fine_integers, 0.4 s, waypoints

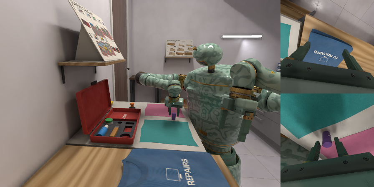R 295 -141 42, -26 -23 -94, 65 -76 1, 42. L 450 324 167, 20 2 -98, 38 92 9, 96. Base. Camera 969 608 427, -47 -85 -24, -87 49 1
29457,-14139,4191,27875,10259,-4972,4200,45047,32395,16720,5904,28862,821,9581,0,0,0

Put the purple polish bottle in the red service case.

29459,-14130,4127,27881,10271,-4969,1800,45047,32384,16722,5905,28862,825,9581,-6,-17,4
